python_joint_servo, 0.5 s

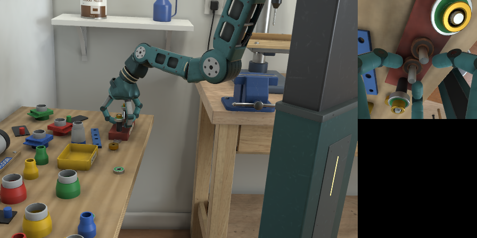R joints -6 10 84 22 -61 144, 491 78 32, 0 0 -100, -80 -60 0, 48, tips 0 -32 137, 28 16 137, -28 16 137. Torso joints 774. Base. Camera -500 880 501, 65 -69 -33, -72 -70 6
arm.servo_j([-0.103, 0.174, 1.471, 0.385, -1.057, 2.514])
arm.gripper.move(0.048)
arm.move_thumb(0.000, -0.032, 0.137)
arm.move_index(0.028, 0.016, 0.137)
arm.move_middle(-0.028, 0.016, 0.137)
torso.move(0.774)
base.move(0.000, 0.000, 0.000)

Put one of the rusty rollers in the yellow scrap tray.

arm.servo_j([-0.102, 0.173, 1.460, 0.389, -1.045, 2.507])
arm.gripper.move(0.034)
arm.move_thumb(0.000, -0.028, 0.136)
arm.move_index(0.021, 0.011, 0.137)
arm.move_middle(-0.021, 0.013, 0.136)
